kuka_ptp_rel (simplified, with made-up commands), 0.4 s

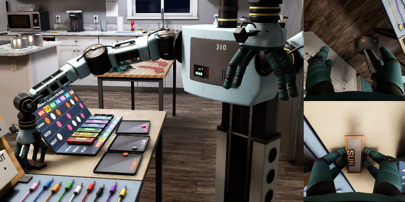R joints 77 50 -109 46 -75 63 -26, 530 -484 15, 0 0 -100, -94 -34 0, 41, tips 19 -28 131, 19 29 131, -19 30 131, -19 -30 131. L joints 3 125 20 116 -49 93 -58, 358 312 400, 0 0 -100, 0 -100 0, 112, tips 19 66 131, 19 -66 131, -19 -66 131, -19 66 131. Torso joints 733. Base. Camera 1019 708 572, -65 -72 -26, -74 67 -1

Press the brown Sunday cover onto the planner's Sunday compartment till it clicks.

R: PTP_REL {A1 1.73, A2 1.61, A3 -0.28, A4 2.87, A5 -0.98, A6 0.79, A7 1.38}
R: GRIP(21.8)
R: SET_thumb({thumb_x 0.0, thumb_y 6.4, thumb_z -2.1})
R: SET_index({index_x 0.0, index_y -12.2, index_z -2.6})
R: SET_middle({middle_x 0.0, middle_y -11.2, middle_z -3.0})
R: SET_ring({ring_x 0.0, ring_y 11.2, ring_z -3.0})
L: PTP_REL {A1 0.26, A2 -0.17, A3 -0.12, A4 0.13, A5 -0.06, A6 0.10, A7 0.03}
